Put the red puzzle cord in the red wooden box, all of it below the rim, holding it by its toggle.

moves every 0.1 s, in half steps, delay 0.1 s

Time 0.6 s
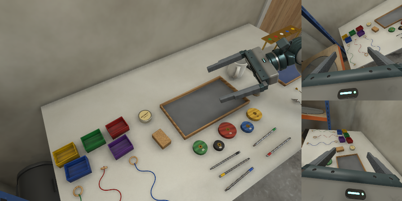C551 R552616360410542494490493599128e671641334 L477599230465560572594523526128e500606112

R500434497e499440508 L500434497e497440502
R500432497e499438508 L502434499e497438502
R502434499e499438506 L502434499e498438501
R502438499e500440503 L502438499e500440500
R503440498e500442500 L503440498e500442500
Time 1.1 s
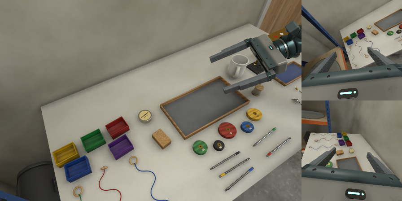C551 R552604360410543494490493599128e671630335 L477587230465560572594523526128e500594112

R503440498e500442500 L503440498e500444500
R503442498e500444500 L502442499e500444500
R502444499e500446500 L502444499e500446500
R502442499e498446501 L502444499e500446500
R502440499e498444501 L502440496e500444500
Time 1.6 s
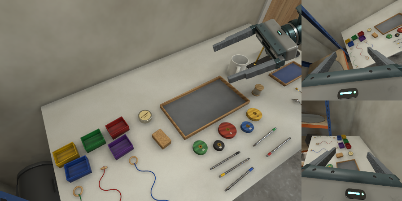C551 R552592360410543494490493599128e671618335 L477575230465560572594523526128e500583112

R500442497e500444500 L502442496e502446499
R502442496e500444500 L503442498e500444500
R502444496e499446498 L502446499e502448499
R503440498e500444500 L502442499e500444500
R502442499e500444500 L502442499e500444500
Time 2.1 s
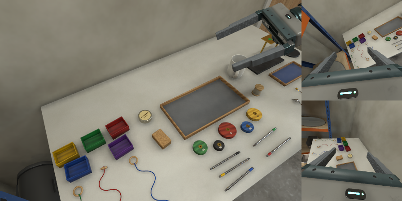C551 R552581360410543494490493599128e671607335 L477564230465560572594523526128e500571112

R502440499e500442503 L500436497e500442500
R503500500 L501498502500500500500
R503496500
hold
hold
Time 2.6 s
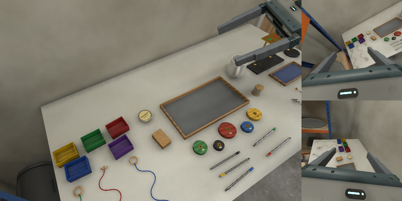C551 R552577360410543494490492599128e671603335 L478562230467561572594522525128e500569112

L500498500
L501498502
R502500499 Le499520516
Le498536528
Le498544536
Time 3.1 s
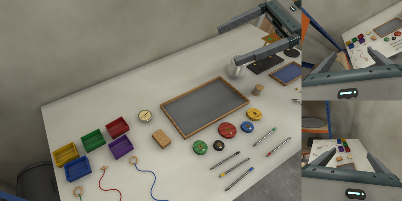C551 R552577360410543494490493599128e671603335 L478563231467561572594522525128e500569113

R503496498
hold
hold
hold
L507504500
L514512502
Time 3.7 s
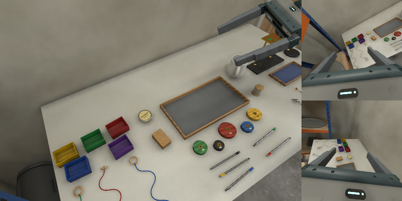C551 R552577360410542494490493599128e671603334 L478562231467561572594522525128e500575117

L526524509
L536536514
L546546517
L550552519
L549550517
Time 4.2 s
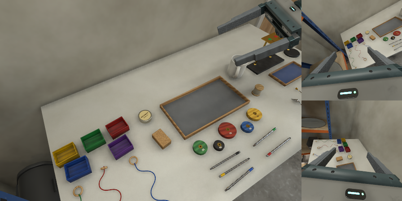C551 R552577360410543494490493599128e671603335 L482568233467561572594522525128e501579118

L543544516
L534532510
L525524507
hold
hold
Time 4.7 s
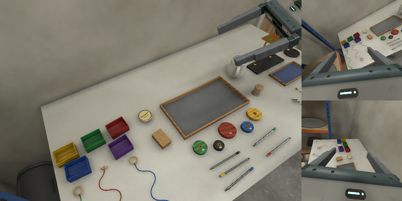C551 R552577360410543494490493599128e671603335 L490577236467561572594522525128e503586121

hold
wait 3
L505498497
L504496495
hold
hold
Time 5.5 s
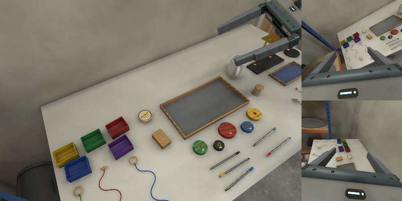C551 R552577360410542494490493599128e671603335 L491577236467561572594522525128e503587121

L503498498
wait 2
R488504501
R472512505
R449524511
R431534517500498497500
R411546519501498494500
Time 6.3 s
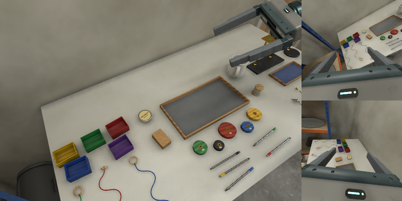C551 R550579361410542494490493599128e669604337 L491577236467561572594522525128e503587121

R396554519500498490497
R387564516502498486500
R382568512503496483491
R381572505502496482500
R381572498503494480485
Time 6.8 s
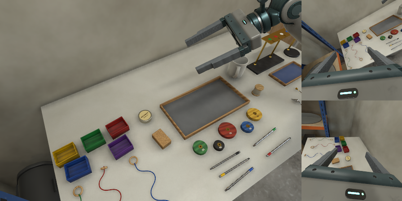C551 R530589365412547492487493599116e656602350 L491577236467561572594522525128e503587121

R383574490503494480500
R387574482503494480482
R394572474503496480500
R403568470502496482500e394484548
R411566464502496482482e385522520
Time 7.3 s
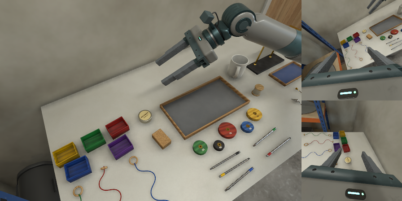C551 R504606363421560489482494598083e637595365 L491577236467562572594522525128e503587121

R415566459502496482500e377554496
R417566451502494482484e369570477
R414568440502494482500e363576464
R413570429502494482490e360574454
R415574418503494480500e362570446
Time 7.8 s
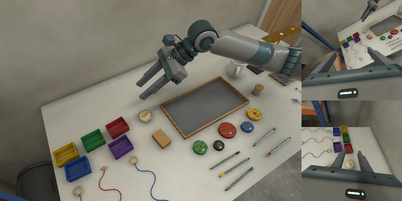C551 R486620356429570487478496597049e613604365 L491577236467562572594522525128e503587121

R417572409503494480497e366564438
R425572404503494480500e371564424
R429570399502494482500e373574399
R435570394502494482500e375582370
R439566389502494482500e380582347
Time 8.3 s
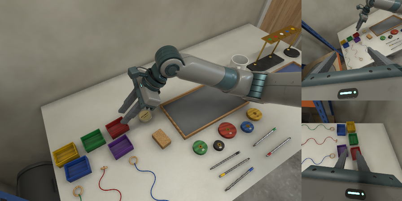C551 R471635340439578486474497596036e587618352 L491577236467562572594522525128e503587121

R446562389501494484500e394574335
R454554393502496489500e410564333
R465546405501498492500e430552344
R473538419e451536378
R481530438e469522414
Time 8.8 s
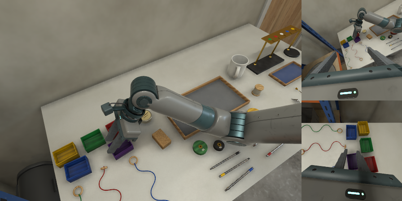C551 R458649317449584484469500595036e567633321 L491577236467561572594522525128e503587121

R486520456e480514436
R493512473e486508459
hold
hold
hold
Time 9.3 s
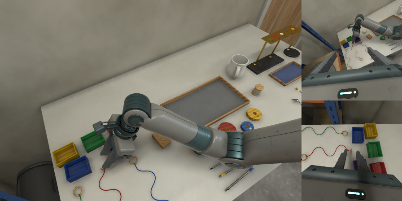C551 R455653309450585484469500595036e563636308 L491577236467561572594522525128e503587121

R502498499
hold
hold
R503496498
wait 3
R499506498500500500486
R495514496
R488528494e492502474
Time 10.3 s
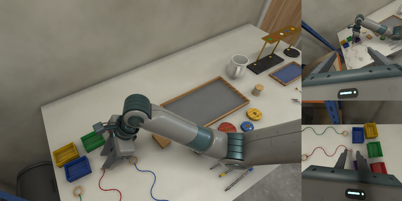C551 R455653308450585484470500595036e563636308 L491577236467561572594522525128e503587121

R484538492e489506456
R483544493500502500500e491506455
R487544495
R492540496
R496534498
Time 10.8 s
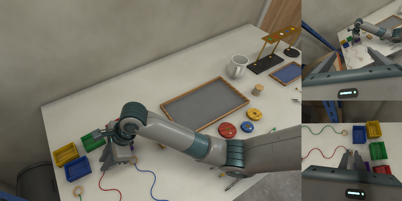C551 R452661307450585484470501595022e562637301 L491577236467561572594522525128e503587121

R499526498
R499516498
R500510500
hold
hold
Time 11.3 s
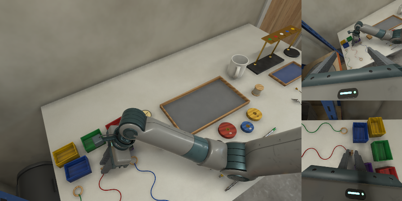C551 R451666307450585484470500595022e563638300 L491577236467561572594522525128e503587121

hold
R502498499500500500478
hold
hold
hold
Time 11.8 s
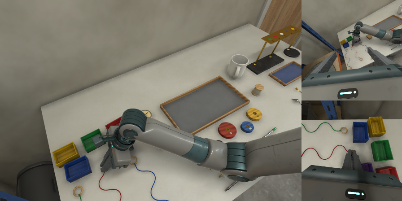C551 R451667307450585484470500596007e563638300 L491577236467561572594522525128e503587121

hold
hold
R503482498
R503464498
R505436497500498500500
R505412494500494503500
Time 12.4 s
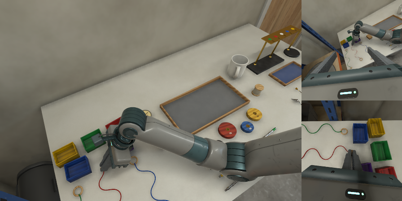C551 R451665306450585484470500596007e562638300 L491577236467561572594522525128e503587121

R505392494499484506500e467478530
R506384491497472510500e465474544
R506380491494460512500
R506384491492454513500
R505384489490452514500
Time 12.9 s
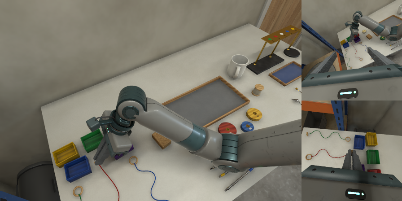C551 R452643305449582475456500590007e557634305 L491577236467561572594522525128e503587121

R506386491489452515500e455454554
R505386489488452514500e459446570
R506386491488452514500e464434591
R506386491486454512500e469424605
R506386491486454512500e471418606
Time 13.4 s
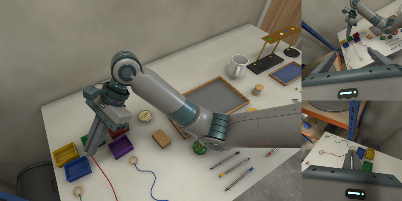C551 R452620303453575453429500571007e549625318 L491577236467561572594522525128e503587121

R506392491485456510500e472414600
R506400491487460509500e476414590
R506410491487466506500e480420575
R507420493491474504500e481428560
R505436494e485444545
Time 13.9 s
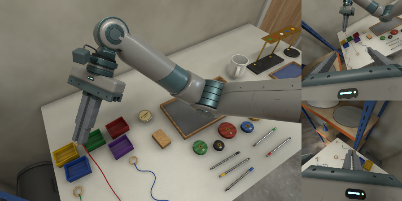C551 R453600301465568436412500548007e544608337 L491577236467561572594522525128e503587121

R504450495497492502500e490458531
R503470498498496501500e494474519
R503482498
hold
hold
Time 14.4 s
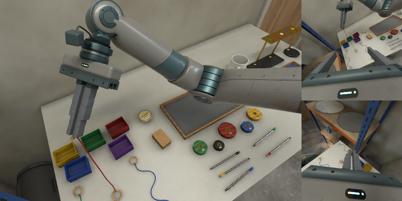C551 R453593301468566432410500543007e542600344 L491577236467561572594522525128e503587121

hold
hold
hold
hold
hold
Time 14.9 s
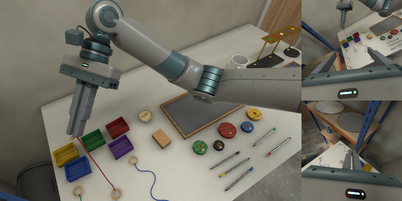C551 R453592301468566432410500543007e542600344 L491577236467561572594522525128e503587121

hold
hold
hold
hold
hold
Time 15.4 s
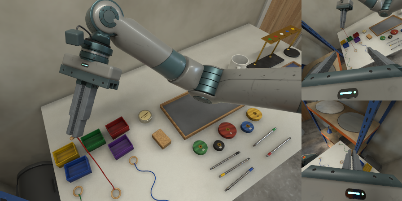C551 R453592301468566432410500543007e542600344 L491577236467561572594522525128e503587121

hold
hold
hold
hold
hold
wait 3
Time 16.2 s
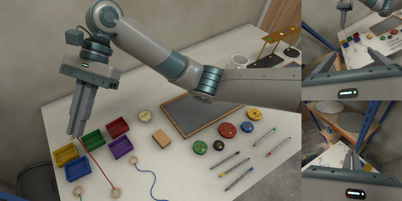C551 R453592301468566432410500543007e542600344 L491577236467561572594522525128e503587121

hold
R513494481500502500500e509500509
R527490462e520500518
R546484433500506500500e525510514
R559476417498508501500
R557472418498510501500
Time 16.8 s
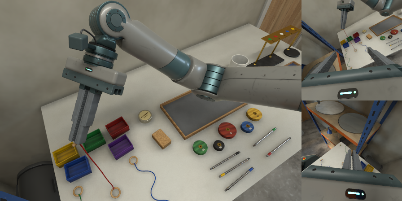C551 R456592296467566433410500545007e545600346 L491577236467561572594522525128e503587121

R548470432497512500500
R531462457497514500500
R517452479497514500500
R508430494498516501500
R505408507498516501500
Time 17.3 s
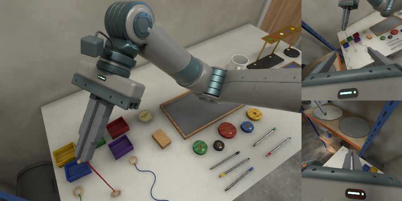C551 R465584284460566436415500553007e546603346 L491577236467561572594522525128e503587121

R502392523498516501500
R499388544498516501500
R498402574498516501500
R497424600498516501500e521434561
R497452614498518501500e544448567
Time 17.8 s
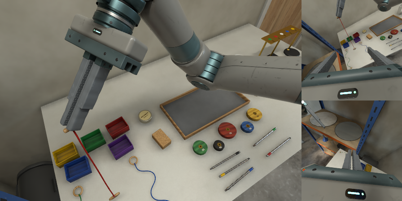C551 R464564292452565441422500563007e541591350 L491577236467561572594522525128e503587121

R497474622498518501500
R498488619500518503500
R496496616500518503500
R494498614501518502500
R494498614500518500500
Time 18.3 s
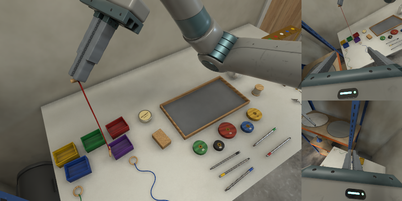C551 R463560316445563446430500571007e551584362 L491577236467561572594522525128e503587121

R495498618501518502500
R496500620501518502500
R497510610501516502500
R498522594500516500500
R499544564500512500500e529522504
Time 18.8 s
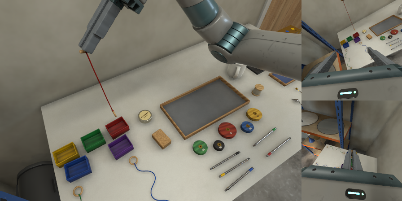C551 R462561338439563452438500578007e560581368 L491577236467561572594522525128e503587121

R499556540500510500500
R501558519
R502548506501504502500
R503530500
hold
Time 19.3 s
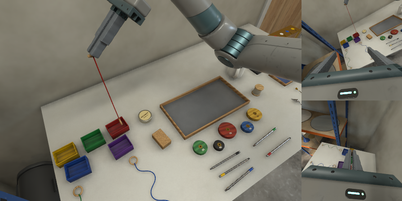C551 R461572347436563456443500582007e566586369 L491577236467561572594522525128e503587121

hold
hold
hold
hold
hold
